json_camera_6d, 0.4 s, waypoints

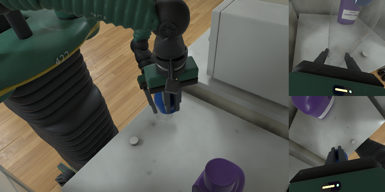R 73 27 585, 12 62 78, -97 23 -4, 13. L 75 43 842, 36 93 -11, -93 34 -16, 63. Camera 695, -14 -69 -71
{"right": {"position": [0.073, 0.027, 0.585], "rotation": [0.198, 0.750, -0.631, -0.973, 0.227, -0.035], "gripper": 0.013}, "left": {"position": [0.075, 0.043, 0.842], "rotation": [0.112, -0.157, -0.981, -0.926, 0.341, -0.161], "gripper": 0.063}}

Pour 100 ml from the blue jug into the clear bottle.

{"right": {"position": [0.062, -0.028, 0.583], "rotation": [0.144, 0.602, -0.785, -0.977, 0.212, -0.017], "gripper": 0.000}, "left": {"position": [0.074, 0.042, 0.842], "rotation": [0.111, -0.157, -0.981, -0.926, 0.341, -0.160], "gripper": 0.054}}
